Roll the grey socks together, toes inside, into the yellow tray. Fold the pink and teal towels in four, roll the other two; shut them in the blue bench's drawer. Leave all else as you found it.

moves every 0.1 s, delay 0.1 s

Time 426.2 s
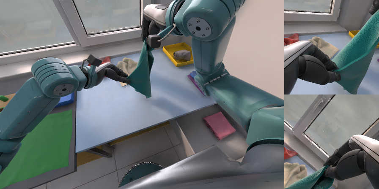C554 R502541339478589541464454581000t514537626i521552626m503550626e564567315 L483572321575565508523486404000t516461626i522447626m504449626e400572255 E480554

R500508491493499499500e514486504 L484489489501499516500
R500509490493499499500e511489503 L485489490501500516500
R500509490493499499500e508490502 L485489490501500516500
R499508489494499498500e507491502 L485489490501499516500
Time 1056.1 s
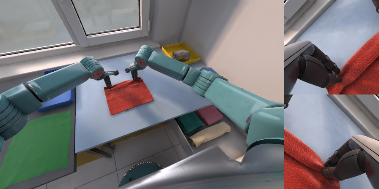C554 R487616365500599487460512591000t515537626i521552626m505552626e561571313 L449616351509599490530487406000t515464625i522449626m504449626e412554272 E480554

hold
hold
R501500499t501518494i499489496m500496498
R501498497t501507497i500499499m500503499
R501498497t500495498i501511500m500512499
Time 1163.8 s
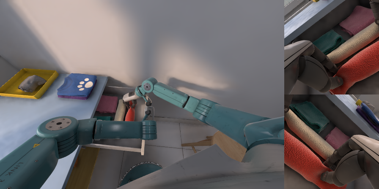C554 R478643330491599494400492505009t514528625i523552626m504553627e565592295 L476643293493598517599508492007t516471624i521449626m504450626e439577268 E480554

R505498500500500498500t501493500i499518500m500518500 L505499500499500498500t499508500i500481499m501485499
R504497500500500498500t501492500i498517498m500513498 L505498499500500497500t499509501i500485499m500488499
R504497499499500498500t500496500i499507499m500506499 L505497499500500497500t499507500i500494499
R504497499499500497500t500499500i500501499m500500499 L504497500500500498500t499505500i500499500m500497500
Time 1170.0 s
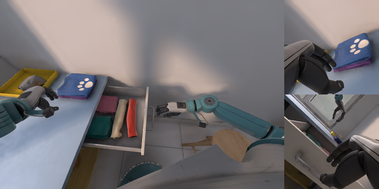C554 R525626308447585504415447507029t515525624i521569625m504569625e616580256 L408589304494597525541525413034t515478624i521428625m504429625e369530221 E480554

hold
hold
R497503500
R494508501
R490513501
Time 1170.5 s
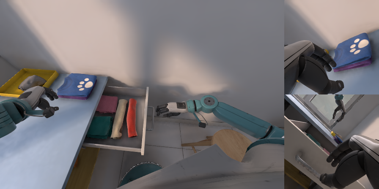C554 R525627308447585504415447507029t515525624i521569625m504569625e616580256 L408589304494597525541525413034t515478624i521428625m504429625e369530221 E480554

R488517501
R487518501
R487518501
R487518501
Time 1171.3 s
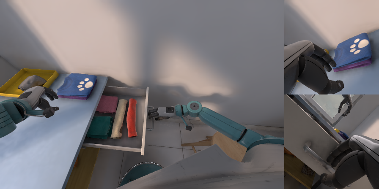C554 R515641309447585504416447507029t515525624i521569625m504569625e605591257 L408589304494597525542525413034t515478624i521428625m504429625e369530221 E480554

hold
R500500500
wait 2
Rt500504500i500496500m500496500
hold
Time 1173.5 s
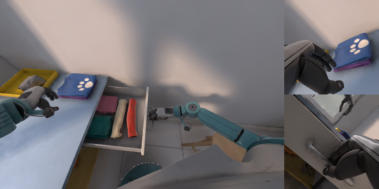C554 R514642309447585504415447507000t515541625i521557625m504553625e604592258 L408589304494597525542525413034t515478624i521428625m504429625e369530221 E480554

Rt501512494i499491496m500493497
Rt501513495i499491497
hold
Rt501511496i500493498
Rm501495498
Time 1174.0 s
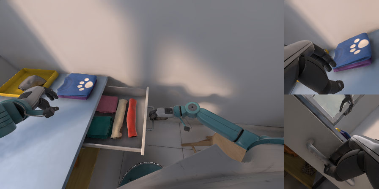C554 R514643309447585504415447507000t515543623i521554624m504550625e604592257 L408589304494597525542525413034t515478624i521428625m504429625e369530221 E480554

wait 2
R499499500
R498499501
R495498501
R492498501
R488498501
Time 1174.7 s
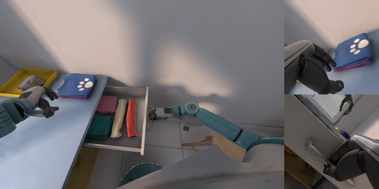C554 R513643309447585504415447507000t515542623i521553624m504549625e603592258 L408589304494597525542525413034t515478624i521428625m504429625e369530221 E480554

R485498501
R482499502e493503509
R479499502
R477498502
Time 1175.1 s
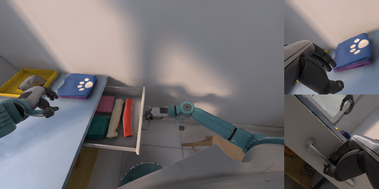C554 R507643310447585504415447507000t515542623i521553624m504549624e601594260 L408589304494597525542525413034t515478624i521428625m504429625e369530221 E480554

R474498502t501513495
R473498503
R473498503
R473498502
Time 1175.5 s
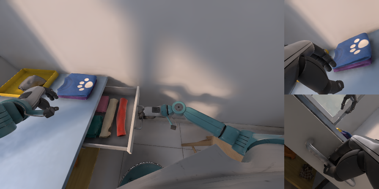C554 R496643311447585504415447507000t515542623i521553624m504549624e595597264 L408589304494597525542525413034t515478624i521428625m504429625e369530221 E480554

R473498502
R473498502
R473498503
R473498503
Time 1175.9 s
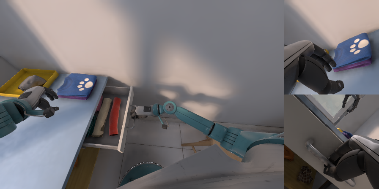C554 R487643312447585504415447507000t515542623i521553624m504549624e587600268 L408589304494597525542525413034t515478624i521428625m504429625e369530221 E480554

R473498502
R473498502
R473498502
R473498503
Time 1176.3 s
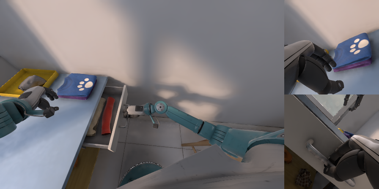C554 R474643313447585504415447507000t515542623i521553624m504549624e578602271 L408589304494597525542525413034t515478624i521428625m504429625e369530221 E480554

R474498502
R474498502
R473498502
R473498502
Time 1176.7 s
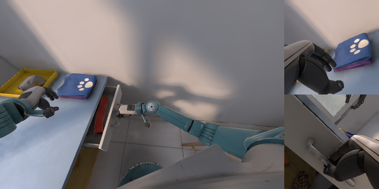C554 R464643314447585504415447507000t515542623i521553624m504548624e569604273 L408589304494597525542525413034t515478624i521428625m504429625e369530221 E480554

R474498502
R475498502m500498499
R477498502 L500500500
R480498502
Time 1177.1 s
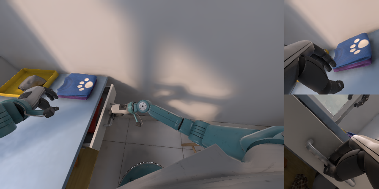C554 R453643315447585504415447507000t515542623i521553624m504549624e559604276 L408589304494597525542525413034t515478624i521428625m504429625e369530221 E480554

R484498502
R486498501
R488498501
R491498501
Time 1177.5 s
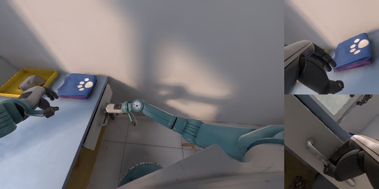C554 R446643315447585504415447507000t515542623i521553624m504549624e553603277 L408589304494597525542525413034t515478624i521428625m504429625e369530221 E480554

R494498501
R496498500
hold
hold
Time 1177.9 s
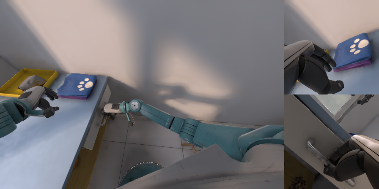C554 R444643315447585504415447507000t515542623i521553624m504549624e550603278 L408589304494597525541525413034t515478624i521428625m504429625e369530221 E480554

hold
R498498500
R496498500
R494498501
R494498501
R495498500
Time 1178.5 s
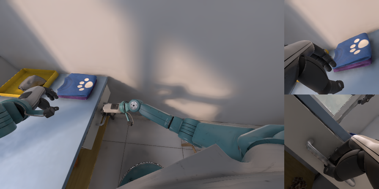C554 R443643316447585504415447507000t515542623i521553624m504549624e548603278 L408589304494597525542525413034t515478624i521428625m504429625e369530221 E480554

R496498500
R497498500
hold
hold
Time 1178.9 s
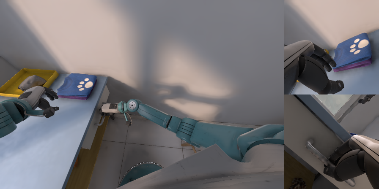C554 R441643316447585504415447507000t515542623i521553624m504549624e547602278 L408589304494597525542525413034t515478624i521428625m504429625e369530221 E480554

hold
R498498500
R497498500
R497498500
Rt500513495m501497498
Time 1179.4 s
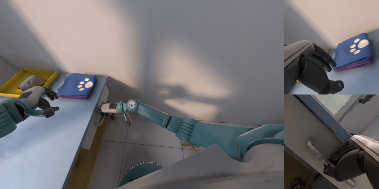C554 R441643316447585504415447507000t515542623i521552624m504549624e546602278 L408589304494597525542525413034t515478624i521428625m504429625e369530221 E480554

hold
hold
Rt500507498i500497499m500499500
R499498500t500501500i500501500m499500500
Rt500499500m500501500
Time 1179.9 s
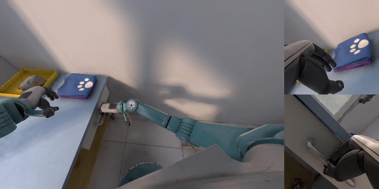C554 R440643316447585504415447507000t515540624i521552624m505548624e546602278 L408589304494597525541525413034t515478624i521428625m504429625e369530221 E480554

Rt500500499i500502500m500502500
Rt500500499i500503500m500503500
R501501500t500500499i500504500m500504500
Rt500493499i500510501m500512500
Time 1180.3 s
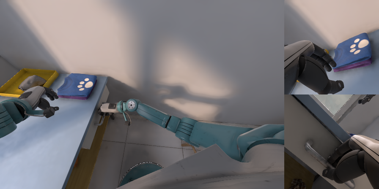C554 R440642316447585504416447507001t515536624i521554624m504551624e546602278 L408590304494597525542525413034t515478624i521428625m504429625e369530221 E480554

Rt500486499i500515501m500512500
Rt500486500i500511501m500514501
Rt500493501m500510501
Rt500499501
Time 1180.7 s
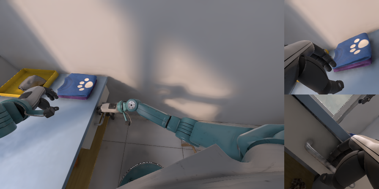C554 R440642316447585504415447507027t515524624i521568625m505563624e546602279 L408590304494597525542525413034t515478624i521428625m504429625e369530221 E480554

Rm499507502
Rm499507502
Rm499508502
Rm500509502
hold
R499499500m500509502
R500499500m499510502
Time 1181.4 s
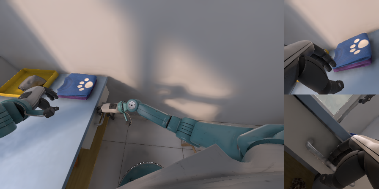C554 R441643316447585504415447507028t515524624i521568625m504566625e546602278 L408589304494597525541525413034t515478624i521428625m504429625e369530221 E480554

hold
hold
Rm500508501
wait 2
R502493500t500495500i500506500m500514501
R506486499m499515501
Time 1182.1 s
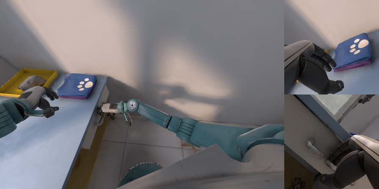C554 R441643316447585504415447507030t515524624i521568625m504569625e547602278 L408589304494597525542525413034t515478624i521428625m504429625e369530221 E480554

R511479499m499513501
R514471499
R517472498500502499500m500505500
R519474498500504498500m501497499
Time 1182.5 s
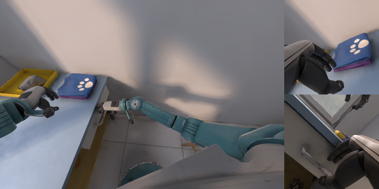C554 R446635315447585504416447507044t515519624i521574625m503583626e553603279 L408589304494597525541525413034t515478624i521428625m504429625e369530221 E480554

R520474498499505497500m501492499
R520474499499505497500m500492499
R520475499500505497500m500494500
R520475499500506497500
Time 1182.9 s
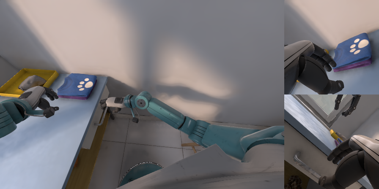C554 R454624315451587507414450513042t515519624i521574625m504577625e560604276 L408589304494597525541525413034t515478624i521428625m504429625e369530221 E480554

R521476499499507497500m500499500
R523478499498508497500
R525480501497510497500
R526481502497512496500
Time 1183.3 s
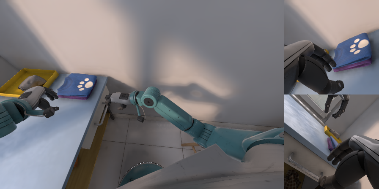C554 R464614315455589511414454522041t515519624i521574625m504574625e565605272 L408590304494597525541525413034t515478624i521428625m504429625e369530221 E480554

R526482502497513496500
R525483502497512496500
R521486501498510496500
R515490501499507497500
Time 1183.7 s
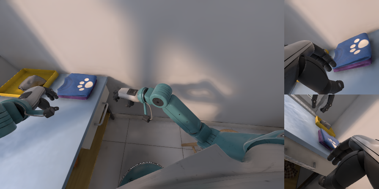C554 R475606316462592514417460540041t515519624i521574625m504575625e568606268 L408589304494597525541525413034t515478624i521428625m504429625e369530221 E480554

R508495501499504499500
hold
R500500500
hold
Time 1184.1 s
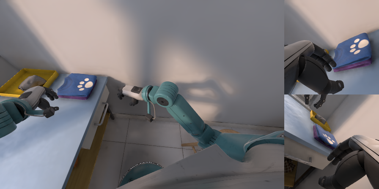C554 R479603316465593516420462546041t515519624i521574625m504575625e568606267 L408589304494597525542525413034t515478624i521428625m504429625e369530221 E480554

hold
hold
hold
hold
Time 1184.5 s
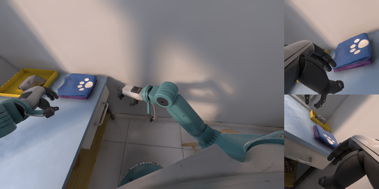C554 R479603316466593516419462546041t515519624i521574625m504575625e568606267 L408589304494597525542525413034t515478624i521428625m504429625e369530221 E480554

hold
hold
hold
hold
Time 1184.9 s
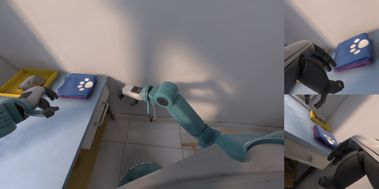C554 R479603316466593516419462546041t515519624i521574625m504575625e568606267 L408589304494597525541525413034t515478624i521428625m504429625e369530221 E480554

done
